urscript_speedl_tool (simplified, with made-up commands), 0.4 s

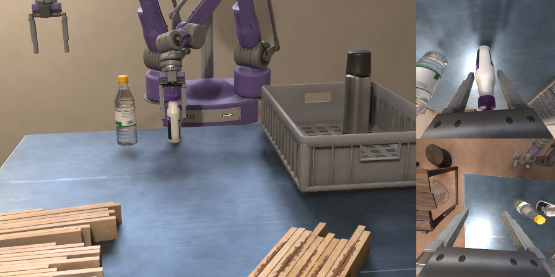R -488 257 1784, 0 100 0, 100 0 8, 80. L -121 474 1763, 3 91 -42, 100 0 8, 54. Camera 1357, -1 30 95, 100 3 0

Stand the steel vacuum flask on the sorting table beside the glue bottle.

right: speedl(in_tool([0.000, 0.000, 0.000, 0.00, 0.00, 0.00]), a=5)
right: rq_move(0)
left: speedl(in_tool([-0.003, 0.001, -0.116, 0.00, 0.00, 0.00]), a=5)
left: rq_move(82)
